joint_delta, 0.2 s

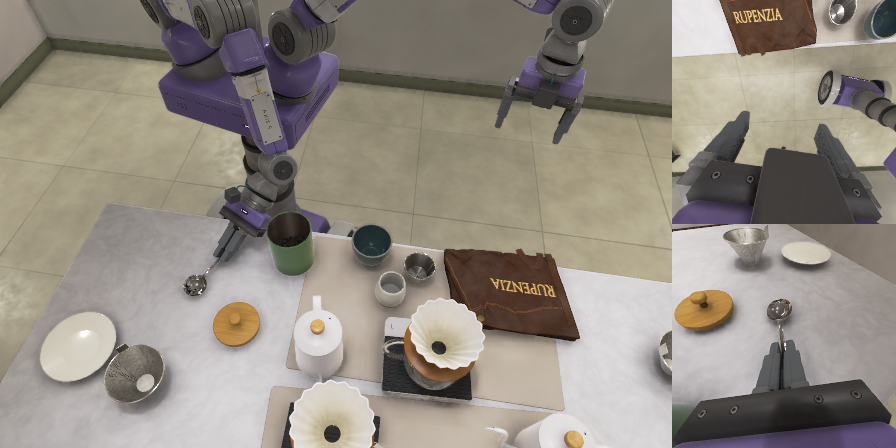R joints -63 84 -14 87 -83 51 -46, 458 177 20, 79 -24 -56, -16 -97 18, 8. L joints 70 16 -12 69 0 76 -81, 111 679 279, 0 0 -100, 0 -100 0, 94. Torso joints 300. Camera 841 607 855, -54 -23 -81, -40 92 0

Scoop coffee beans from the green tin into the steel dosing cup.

R500500500500500500500497
